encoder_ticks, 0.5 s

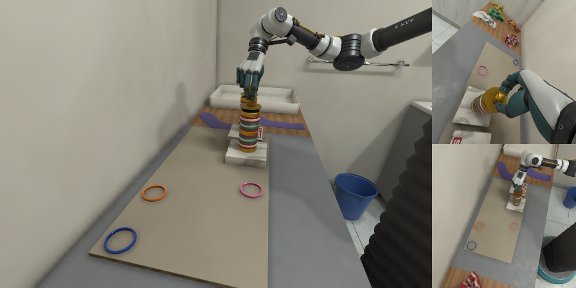R joints 20 58 91 86 -86 -47, 451 -451 253, 0 -1 -100, 61 79 0, 27, tips 15 26 124, 24 69 125, 6 69 125, -10 40 66, -21 39 59. Torso joints 447. Base. Camera 733 240 438, -20 -87 -45, -98 21 2
2277,2709,3088,3027,1069,1513,27,15,26,124,24,69,125,6,69,125,-10,40,66,-21,39,59,447,0,0,2048

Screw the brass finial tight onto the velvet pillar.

2149,2792,3201,2972,1257,1780,8,16,44,120,23,62,124,6,60,122,-10,40,63,-21,39,56,447,0,0,2048
